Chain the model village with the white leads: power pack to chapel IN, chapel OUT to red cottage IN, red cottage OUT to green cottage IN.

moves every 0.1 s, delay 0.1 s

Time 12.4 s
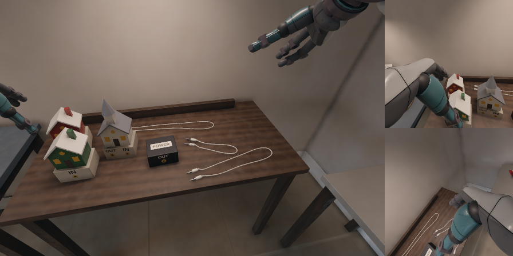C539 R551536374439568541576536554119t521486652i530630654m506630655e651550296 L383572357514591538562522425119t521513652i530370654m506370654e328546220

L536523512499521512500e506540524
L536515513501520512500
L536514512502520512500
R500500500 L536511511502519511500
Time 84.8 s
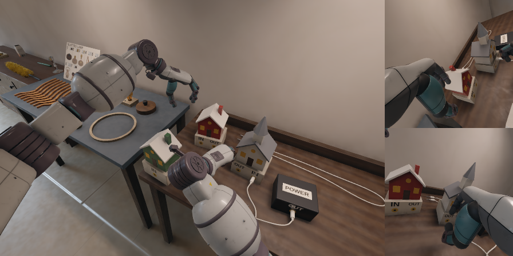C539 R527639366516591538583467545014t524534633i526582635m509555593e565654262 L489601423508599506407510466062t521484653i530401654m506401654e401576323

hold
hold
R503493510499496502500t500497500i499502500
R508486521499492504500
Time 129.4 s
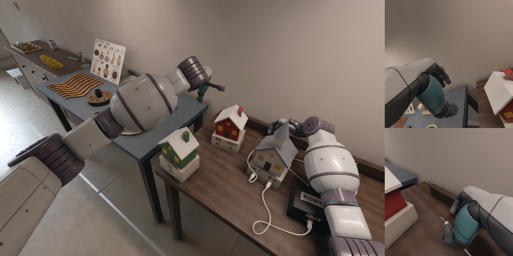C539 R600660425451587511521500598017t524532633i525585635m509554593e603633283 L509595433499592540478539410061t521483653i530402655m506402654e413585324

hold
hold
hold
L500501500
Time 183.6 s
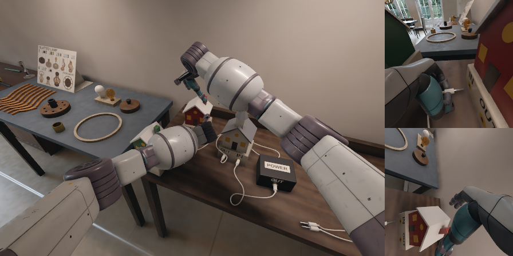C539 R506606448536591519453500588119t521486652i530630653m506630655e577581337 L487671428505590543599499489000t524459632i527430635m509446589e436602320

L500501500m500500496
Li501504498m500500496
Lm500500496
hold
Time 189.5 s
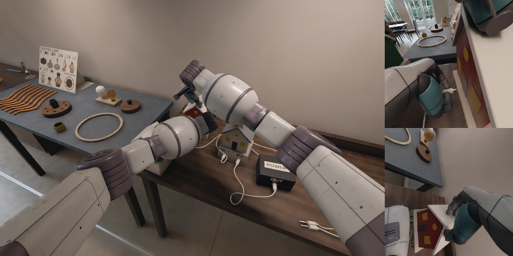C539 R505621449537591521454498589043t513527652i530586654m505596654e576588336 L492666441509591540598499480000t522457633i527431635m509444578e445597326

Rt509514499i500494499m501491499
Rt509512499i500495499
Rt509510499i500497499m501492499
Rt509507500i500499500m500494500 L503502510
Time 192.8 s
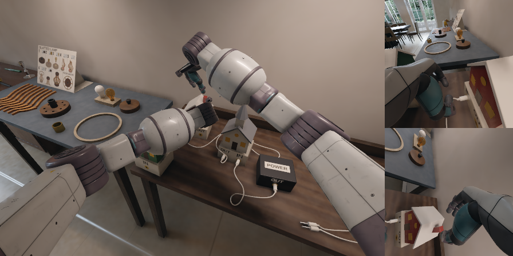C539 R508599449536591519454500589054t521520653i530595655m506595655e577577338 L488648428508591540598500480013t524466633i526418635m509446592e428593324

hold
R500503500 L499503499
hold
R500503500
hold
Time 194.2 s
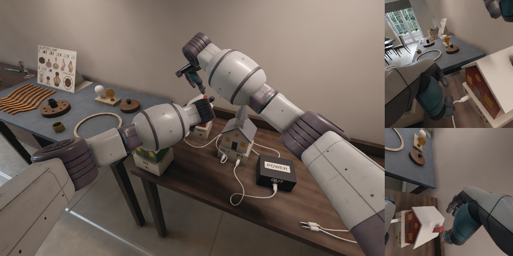C539 R508600449536591519454500589054t521520653i530595655m506595655e577578338 L488642428508594532589508456013t524466633i526418635m509446592e422588325

L499492500498510503500e490489502
L500495501
hold
L500501500500500500500
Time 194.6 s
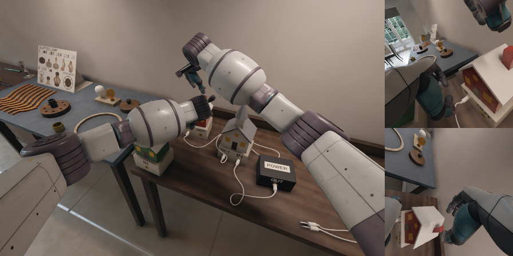C539 R508600449536591519454500589054t521520653i530595655m506595655e577577338 L488639429508595529583510446013t524466633i526418635m509446593e418584326

L500500500
hold
hold
B500501499
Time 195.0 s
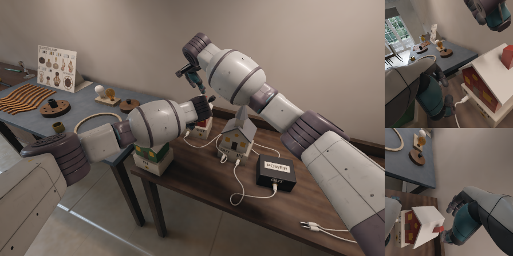C539 R508600449536591519454500589054t521520653i530595655m506595655e577578338 L488639428508595529583510446013t524466633i526418635m509446593e417585326

B500504497
B500508494
B500512491
B500517488
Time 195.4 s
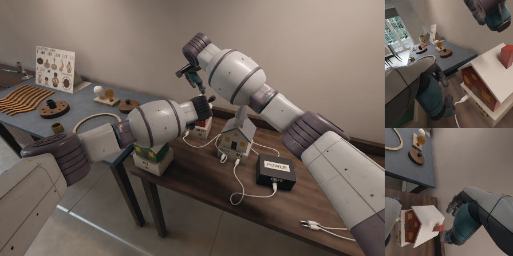C539 R508600449536591518454500589054t521520653i530595655m506595655e577578338 L488639428508595529583510446013t524466633i526418635m509446593e417585325

B500521484
B500524481
B500527479
B500530477
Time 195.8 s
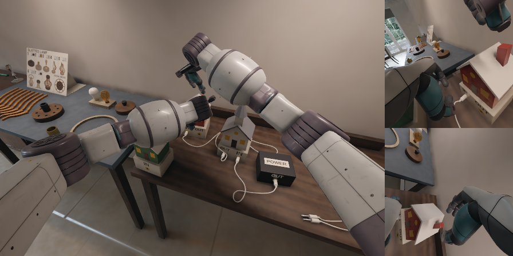C539 R508600449536591519454500589054t521520653i530595655m506595655e578578339 L488639428508595529583510446013t524466633i526418635m509446593e418585325

B501533475
B501535474
B500536473
B500537471
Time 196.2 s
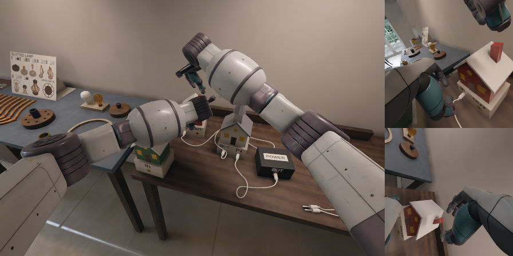C539 R508600449536591519454500589054t521520653i530595655m506595655e578578339 L488639428508595529583510446013t524466633i526418635m509446593e418585325

B501539470
B501539470
B501538471
B501538472
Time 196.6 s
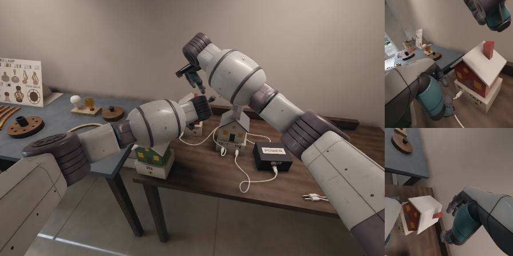C539 R508600449536591519454500589054t521520653i530595655m506595655e578578339 L488639428508595529583510446013t524466633i526418635m509446593e418585325

B500537472
B500535473
B500532475
B501530477
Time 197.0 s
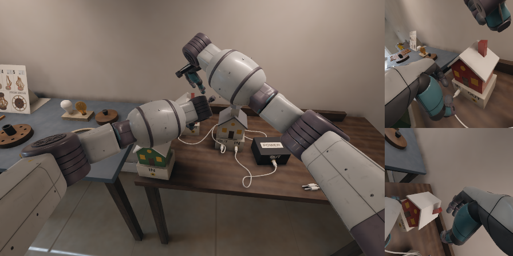C539 R508600449536591519454500589054t521520653i530595655m506595655e578578339 L488639428508595529583510446013t524466633i526418635m509446593e419585325

B500527479
B500524482
B500520485
B500517487
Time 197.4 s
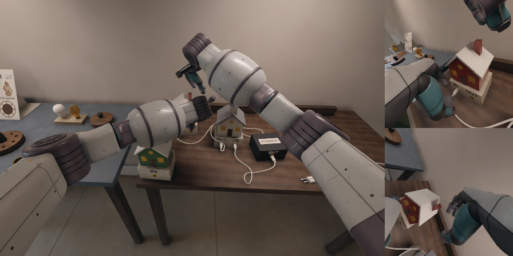C539 R508600449536591518454500589054t521520653i530595655m506595655e578578338 L488639428508595529583510446013t524466633i526418635m509446593e418585325

B500513490
B500508494
B500504497
hold
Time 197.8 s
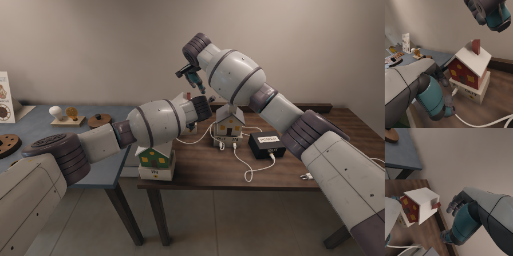C539 R508600449537591519454500589054t521520653i530595655m506595655e578578338 L488639428508595529583510446013t524466633i526418635m509446593e418585326

hold
hold
hold
hold
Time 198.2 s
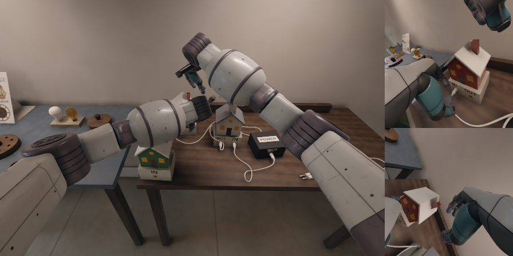C539 R508600449536591519454500589054t521520653i530595655m506595655e577578338 L488639428508595529583510446013t524466633i526418635m509446593e417585326

Ri499501500
Rt500495501i498508501m500492496
Rt500484502i496519502m500477482
Rt501477501i494528499m501463460
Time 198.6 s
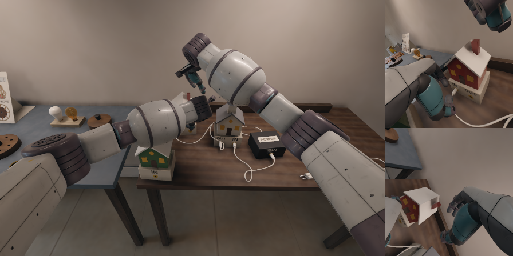C539 R508600449537591518454500589057t521518654i529599656m506591653e577578338 L488639428508595529583510446013t524466633i526418635m509446593e418585325

Rt501476499i494526497m502470451
Rt500480497i495516496m502483462
Rm501495477
Rm501499489
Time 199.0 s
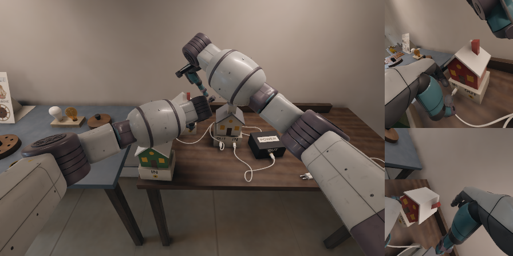C539 R508600449536591519454500589082t522490653i522628653m508555601e577578338 L488639428508595529583510446013t524466633i526418635m509446593e418585326

Ri500501500m500500494
Rm500500498
hold
hold
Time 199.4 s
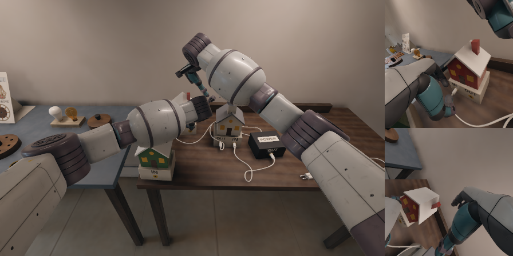C539 R508600449536591518454500589085t521486652i521630653m508555593e577578338 L488639428508595529583510446013t524466633i526418635m509446593e418585326

R513499504499500502500t500502501i500498501 L500497501500499500500
R527499508498500505500t500505502i500495502 L500493502500498500500
R540499510496500507500t500509502i500492502 L501490502501497500500
R546499510496499509500t500511501i500490501 L502491502501496500500
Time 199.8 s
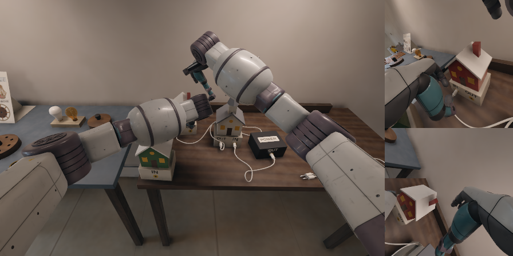C539 R515600451532593517454500589080t521490653i522626654m508555593e581578337 L488637429507595530584510447013t524466633i526418635m509446593e418584326

R552499510496499510500t500511500i500490500 L501490503500496500500
R554501508495500510500t500509500i500493499 L499489504500496500500
R554504502495500510500t500509499i500493499e532501488 L499488504500496500500
R553508497495500510500t500509500i500492500 L499488504500496500500
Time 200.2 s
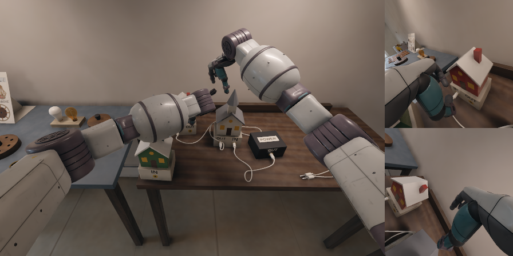C539 R536600454519598510454500589061t522503654i522613655m508555593e591578334 L488633430506595531587510452013t524466633i526418635m509446593e420583327

R553511490495501510500t500509497i500490496 L500487504501496500500
R551512485496501510500t500510492i500489490 L501486505501496500500
R548515479496501509500t502511486i502489486 L500486506500496500500e507490505
R545516476496501508500t502510483i502491484 L499485507500496500500
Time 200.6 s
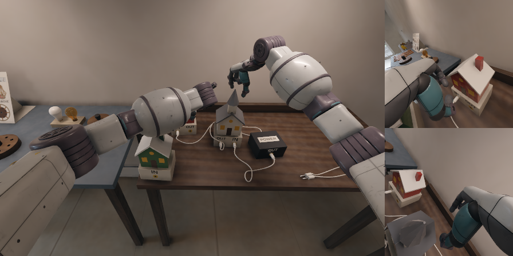C539 R558605449505600504455499589041t522516649i522599648m508555593e606582326 L488627432504595532590510458013t524466633i526418635m509446593e423581328

R542518473496501508500t502507487i503491490 L499485507500497500500
R540520470496501508500t501507493i502491495 L499486507499497500500
R539520468496502507500t500508498i501491499 L499486509
R538520467496502507500t500509499i501494499e533509465 L500485510500498500500
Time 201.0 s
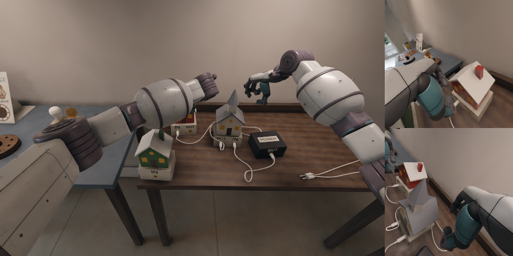C539 R575613437493600499456498590025t524526634i525587635m508555593e621588313 L487621435503595531592509462013t524466633i526418635m509446593e426577330

R537521466496502506500t500499501i500498499e532507464 L499486511499498499500
R536522465496502506500t501504498i502491497m500500497e531508463 L499487511
R534523465497502506500t500499500i500499501m500499500e529508462 L499489511499500499500
R534523465497503506500t500504499i500500501m500500501 L499489512498501500500
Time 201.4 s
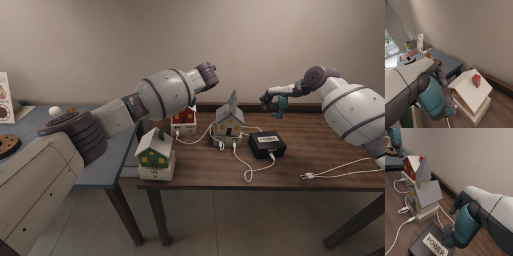C539 R590622422484599494459499591016t525531633i526580634m508555591e635592297 L487615440504595530593508464013t524466633i526418635m509446593e429572332

R534520465497503505500i500500501m500500501 L499485513
R534523464497503505500t500508497i501493497m500500497 L499488511498501499500
R533525464497503505500t500501500i500501500m501500500 L499491510498501499500
R533523464498503505500m500500501 L499489511499502499500
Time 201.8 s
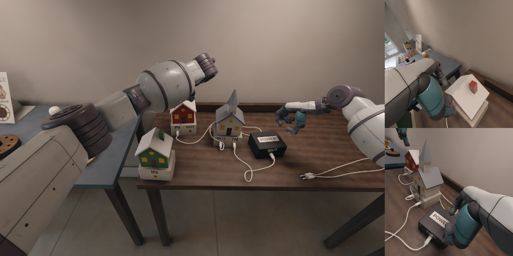C539 R604631406477597492464499593009t524536632i527577634m508554591e646594280 L487610445505596526592505462013t524466633i526418635m509446593e433569334

R532523464498503504500 L499490511499502500500
R531525464498503504500 L498493510498501500500
R531525464498503504500 L499492510498501499500
R531526464498504504500 L499492510499502499500e505489502
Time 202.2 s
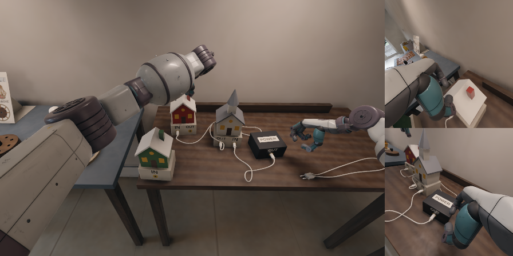C539 R617641391470595491468499595014t524534633i526582635m508554593e656592262 L486606449506597524592504460013t524466633i526418635m509446593e436565335

R531526464498504503500 L499493509499502500500e505489502
R530526465499503503500e513487467 L499493508499501500500
R526529471499503503500 L499496507498501499500
R520530480499503502500 L499494507
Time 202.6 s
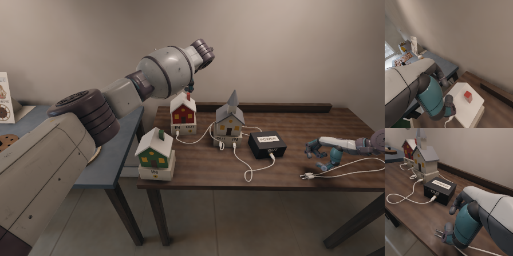C539 R630652376465593491473499596014t524534633i526582635m508554593e662587247 L486604453508597521591502458013t524466633i526418635m509446593e439561336

R510528493 L500494507499502500500
R502525502499500501500 L500497506
R499515504
L499500501
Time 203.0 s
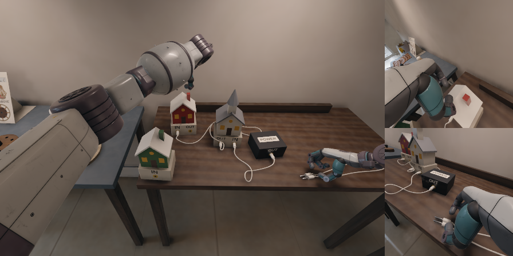C539 R633663373463592491475499597014t524534633i526582635m508554593e661592243 L486601455509598520590501456013t524466633i526418635m509446593e441559337

R500499500500500499500
hold
hold
hold
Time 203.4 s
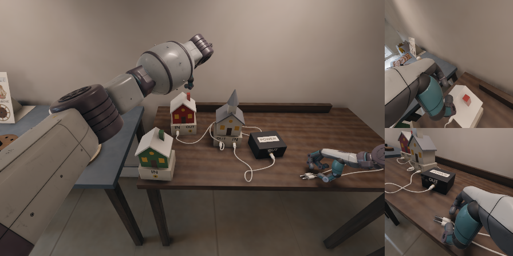C539 R634663373463593491475500597014t524534633i526582635m508554593e660592244 L486601455509598520590501456013t524466633i526418635m509446593e441558337

R500500501 L500500501
R501499501 L500499501
hold
L501500500
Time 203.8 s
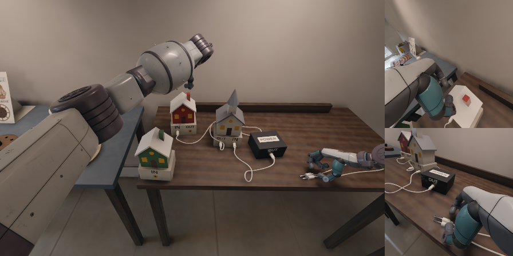C539 R634663373464593491475500597014t524534633i526582635m508554593e660592243 L486601455509598520590501456013t524466633i526418635m509446593e441558337

hold
hold
Lt500501501i500498502m500500501
Lt501508510i499489512m499498514
Lt501523518i500471519m498487538
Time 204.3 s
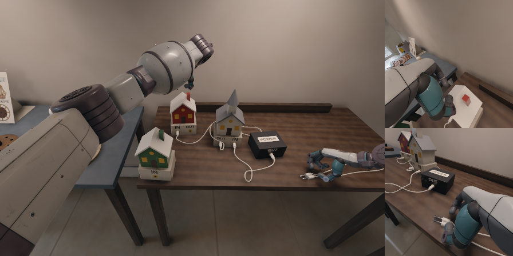C539 R634663373464593491475500597014t524534633i526582635m508554593e660592243 L486601455509598520590501456014t524466634i526418636m509446593e442558337

Lt501535518i502460515m497452556
Lt500536510i505467506m498429547
Lt498525502i505484500m499437524
Lt497512499i503493499m500470504
